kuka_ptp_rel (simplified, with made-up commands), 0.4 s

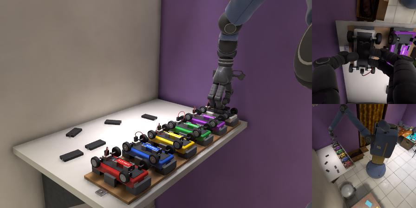R joints 23 136 -91 102 -26 30 27, 37 -970 877, 0 0 -100, 66 75 0, 24, tips 0 -26 159, 15 21 160, -15 21 160. Torso joints 588. Base. Camera 356 109 1231, -4 -95 -31, -100 3 3

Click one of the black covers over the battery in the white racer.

PTP_REL {A1 0.19, A2 -0.51, A3 -0.34, A4 -0.14, A5 0.18, A6 -0.40, A7 0.01}
GRIP(9.4)
